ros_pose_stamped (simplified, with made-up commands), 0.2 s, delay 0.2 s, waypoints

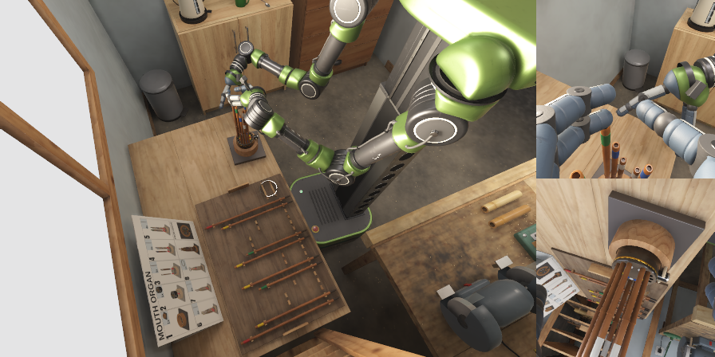R 465 -378 936, 18 66 -73, -90 -18 -39, 126, tips 0 -75 146, 12 74 147, -12 74 147. L 476 -265 1129, 47 -78 -42, -86 -52 -1, 18, tips 0 18 145, 12 -17 147, -12 -17 146. Base. Camera 559 502 1911, -12 -43 -90, -96 28 0
right_pose: {position: {x: 0.4648, y: -0.3782, z: 0.9356}, orientation: {x: -0.759, y: 0.538, z: 0.126, w: 0.343}}
right_gripper: {position: 0.1261}
right_thumb: {thumb_x: 0.0000, thumb_y: -0.0754, thumb_z: 0.1458}
right_index: {index_x: 0.0115, index_y: 0.0738, index_z: 0.1470}
right_middle: {middle_x: -0.0115, middle_y: 0.0739, middle_z: 0.1470}
left_pose: {position: {x: 0.4762, y: -0.2652, z: 1.1291}, orientation: {x: 0.733, y: -0.416, z: 0.469, w: 0.262}}
left_gripper: {position: 0.0175}
left_thumb: {thumb_x: 0.0000, thumb_y: 0.0176, thumb_z: 0.1450}
left_index: {index_x: 0.0115, index_y: -0.0166, index_z: 0.1465}
left_middle: {middle_x: -0.0115, middle_y: -0.0174, middle_z: 0.1465}
base: {forward: 0.0000, left: 0.0000, turn_left: 0.000}

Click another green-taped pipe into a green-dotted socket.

right_pose: {position: {x: 0.4638, y: -0.3773, z: 0.9364}, orientation: {x: -0.762, y: 0.535, z: 0.126, w: 0.343}}
right_thumb: {thumb_x: 0.0000, thumb_y: -0.0745, thumb_z: 0.1457}
right_index: {index_x: 0.0115, index_y: 0.0737, index_z: 0.1471}
right_middle: {middle_x: -0.0115, middle_y: 0.0738, middle_z: 0.1470}
left_pose: {position: {x: 0.4759, y: -0.2651, z: 1.1345}, orientation: {x: 0.733, y: -0.413, z: 0.472, w: 0.264}}
left_gripper: {position: 0.0179}
left_thumb: {thumb_x: 0.0000, thumb_y: 0.0170, thumb_z: 0.1451}
left_index: {index_x: 0.0115, index_y: -0.0167, index_z: 0.1465}
left_middle: {middle_x: -0.0115, middle_y: -0.0174, middle_z: 0.1475}
base: {forward: 0.0004, left: 0.0003, turn_left: -0.001}
